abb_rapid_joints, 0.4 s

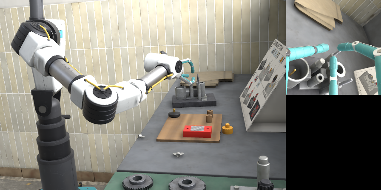R joints 59 37 -61 104 -114 32 -105, 623 136 126, 48 80 -36, 88 -44 18, 20, tips 0 -16 199, 14 8 199, -14 8 199. Torso joints 272. Base. Camera 555 -1408 468, -10 96 -26, 99 8 -7
MoveAbsJ [59.2,36.5,-61.0,103.7,-113.7,32.0,-105.4], vmax, fine, tool0;
g_MoveTo 19.8;
Set_thumb [0.0,-16.4,199.2];
Set_index [14.1,7.5,199.0];
Set_middle [-14.2,8.4,199.3];
Set_torso [272.0];
Set_base [0.0,0.0,0.0];

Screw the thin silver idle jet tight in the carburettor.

MoveAbsJ [64.9,28.8,-54.0,101.5,-114.9,59.6,-52.7], vmax, fine, tool0;
g_MoveTo 19.4;
Set_index [13.3,7.1,198.9];
Set_middle [-14.3,8.4,199.3];
Set_base [-0.1,-0.1,0.0];
